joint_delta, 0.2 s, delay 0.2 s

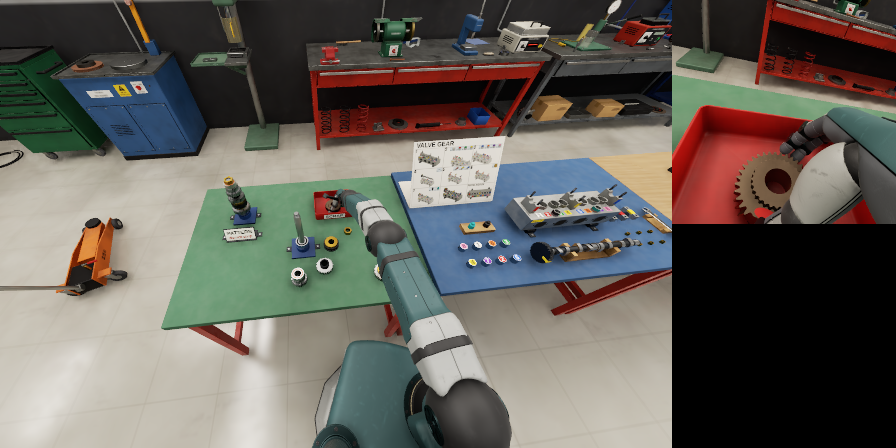R joints -31 85 39 12 39, 736 440 23, 0 44 -90, 100 1 0, 79, tips 15 0 125, 21 93 126, 4 94 125. Torso joints 696. Base. Camera 11 196 842, 59 19 -79, 30 -95 0

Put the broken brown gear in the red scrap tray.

R509430592477500505t500498500i500503500m500504501 B500500500
